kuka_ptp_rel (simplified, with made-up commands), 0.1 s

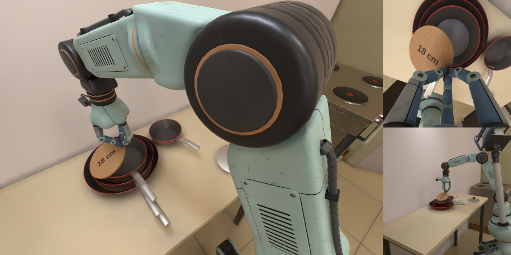R joints -16 11 87 -2 72 109, 458 129 176, 0 2 -100, -4 -100 -2, 0, tips 0 -8 146, 5 5 144, -5 5 144. Torso joints 166. Base. Camera 47 162 571, 59 -42 -69, -58 -81 0

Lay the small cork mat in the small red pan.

PTP_REL {A1 1.33, A2 1.71, A3 -2.86, A4 0.27, A5 1.11, A6 -3.13}
GRIP(20.2)
